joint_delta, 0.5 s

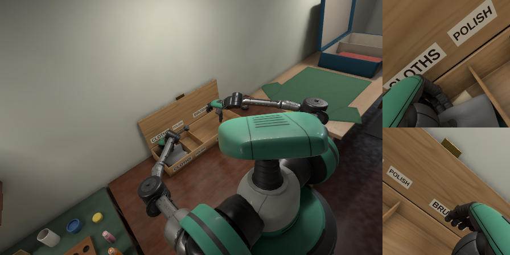R joints 67 73 -58 113 48 -55 46, 582 -305 984, 27 1 -96, 96 0 27, 85, tips 15 -4 124, 21 96 125, 4 96 125, -12 97 122, -28 98 106. L joints 83 7 -85 58 41 -61 61, 678 -18 856, 6 0 -100, -100 0 -6, 14, tips 15 -32 124, 21 -61 125, 4 -61 125, -12 -61 121, -28 -64 109. Torso joints 236. Base. Camera -99 291 1692, 65 -40 -65, -63 -76 -15

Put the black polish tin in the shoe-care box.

R500500500500500500500499t500500500i500499500m500500500r500500500l500500500 L483551475584379537596504t500502500i500498500m500499500r500499500l500498500 B500500500
